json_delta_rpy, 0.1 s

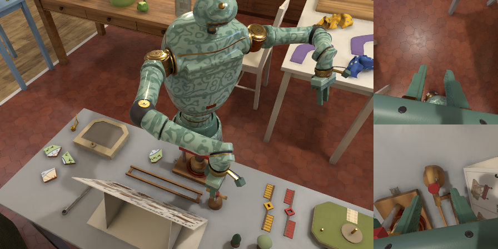R 604 -234 120, 0 -1 -100, 59 -81 0, 48. L 473 373 202, 34 8 -94, 21 -98 0, 30. Base. Camera 1016 -544 1008, -61 29 -73, 44 90 -1

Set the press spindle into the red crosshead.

{"right": {"position": {"x": 0.8, "y": 1.6, "z": -7.4}, "rotation": {"roll": 0.1, "pitch": -0.2, "yaw": 0.3}}}
